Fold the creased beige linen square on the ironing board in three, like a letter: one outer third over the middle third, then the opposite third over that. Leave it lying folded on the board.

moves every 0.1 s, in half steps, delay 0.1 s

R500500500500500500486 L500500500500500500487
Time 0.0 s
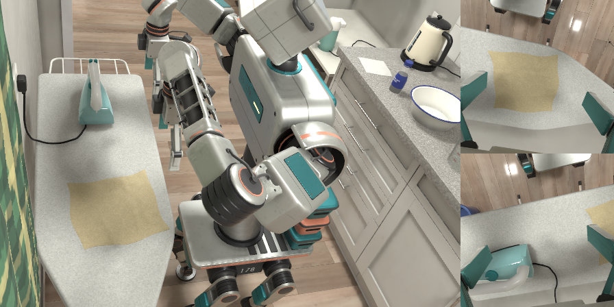C542 R480713551500600500526500404144e471661634 L499705473500600500527500404144e532659398

R502504489499508497500 L502508497501492498500
R503510473499518497470 L505522489502480497471
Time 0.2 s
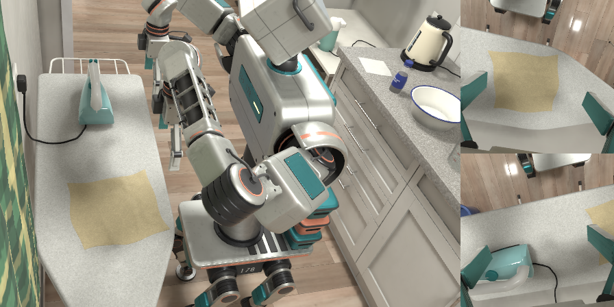C542 R480713551500600500526500404144e471661634 L499705473500600500527500404144e532659398

R505520451499530494500 L508540479505468496500
R505528432498536492469 L511554471506460494482
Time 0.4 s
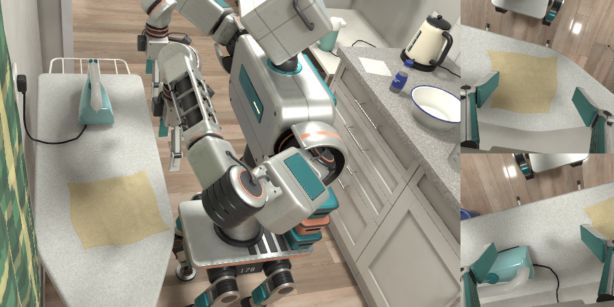C542 R480713549501600500521499402117e470661633 L500707473501600501533500405115e533660397

R507536422498542492500 L512564470508456495500
R508542420496542491482 L514570471506454494481
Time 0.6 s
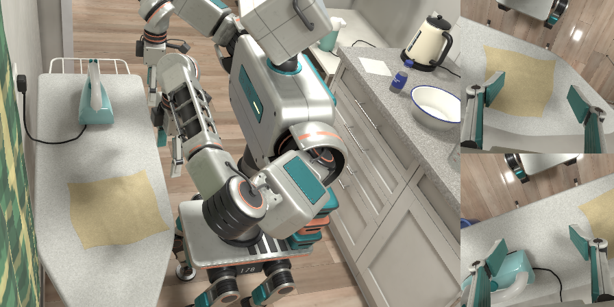C542 R481716543504600499510499401098e468663628 L501712470502600503543502410099e534664395

R508548420495544492500 L514572474506454494500
R509554423495542492482 L514574474506454494481
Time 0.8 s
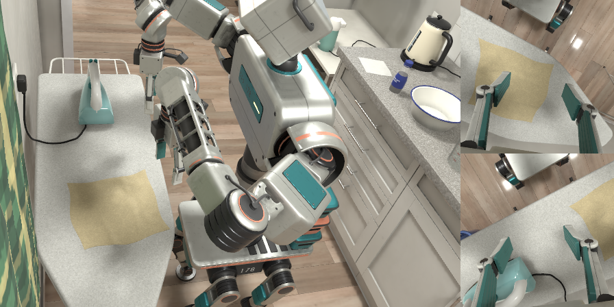C542 R481719537506600498498498400083e465665622 L502717468503600505555503416083e536669391

R508558427496542491500 L512574477506454494500
R508564432498542492482 L511574476507454493482
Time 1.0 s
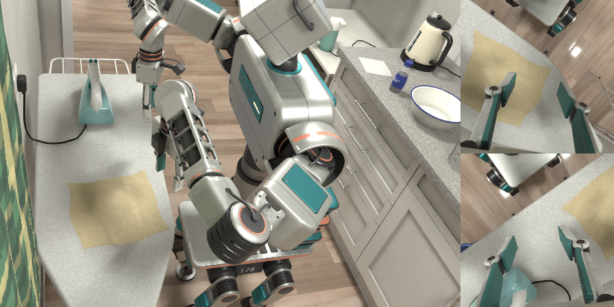C542 R482724530508600496486498401067e463669616 L503724466504600507565503424067e538674388

R507568436498544492500 L508574479507454493500
R507572440495544492486 L508576479506454494487
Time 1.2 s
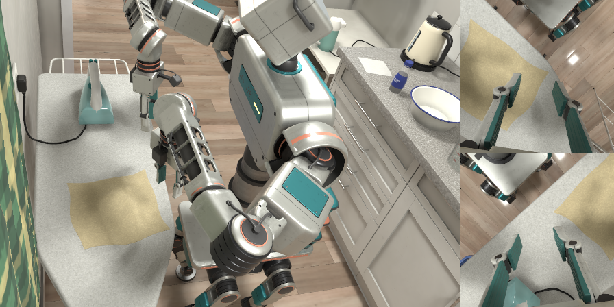C542 R483729525510599495474498404052e461673611 L504730464505599510575503434051e540679385

R505574444495544492500 L509576482506454494500
R504576448495542492500 L510576485506454494500
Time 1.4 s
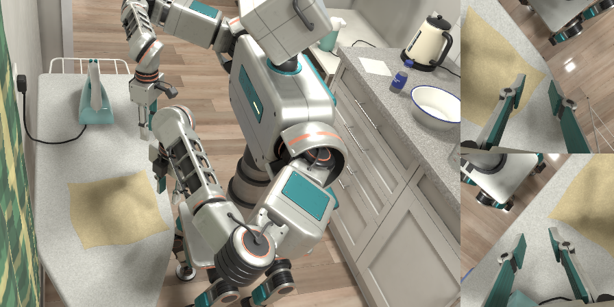C542 R483735520511599493462498408040e460678607 L504736462505599512583503444040e543684383

R506576454496542491500 L507574485508454495500
R504574460496542491500e496576481 L506570487508454495500
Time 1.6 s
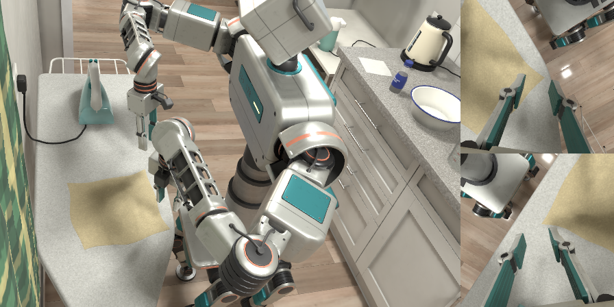C542 R484741516513599491451498413040e459684604 L505742461505599515590502456040e546689381

R503564469498540492500 L505558489506456494500
R503552476497536493500 L504546493506460494500
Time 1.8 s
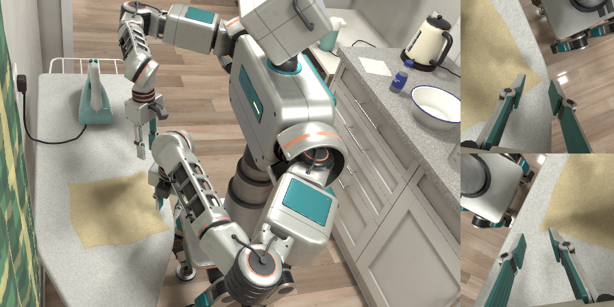C542 R484747512514598489440499420040e459689603 L506748460504598518595502468040e549693379

R502534485498528496500 L503530495505470496500
hold
